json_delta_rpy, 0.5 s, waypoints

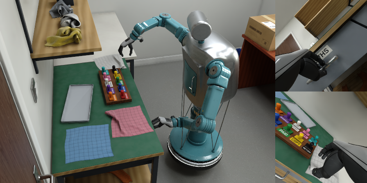R 512 -388 937, -1 0 -100, 100 -9 -1, 44, tips 15 17 125, 22 76 125, 4 77 125. L 467 174 688, 84 0 -53, -53 0 -84, 0, tips 16 -40 123, 26 -54 125, 3 -54 125. Base. Camera 856 1303 1901, -20 -77 -61, -97 24 1

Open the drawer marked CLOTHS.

{"right": {"position": {"x": -1.4, "y": -0.2, "z": 0.7}, "rotation": {"roll": 0.0, "pitch": -0.1, "yaw": 0.0}, "thumb": {"thumb_x": 0.1, "thumb_y": 0.1, "thumb_z": -0.3}, "index": {"index_x": 0.0, "index_y": 0.2, "index_z": 0.0}, "middle": {"middle_x": 0.0, "middle_y": 0.4, "middle_z": -0.1}}, "left": {"position": {"x": -5.1, "y": -1.8, "z": 2.6}, "rotation": {"roll": 0.1, "pitch": -0.1, "yaw": -0.3}, "thumb": {"thumb_x": 1.9, "thumb_y": -26.5, "thumb_z": -13.1}, "index": {"index_x": -6.9, "index_y": 18.7, "index_z": -9.9}, "middle": {"middle_x": 2.0, "middle_y": 8.8, "middle_z": -4.8}}, "base": {"forward": -12.4, "left": 0.0, "turn_left": 0.0}}
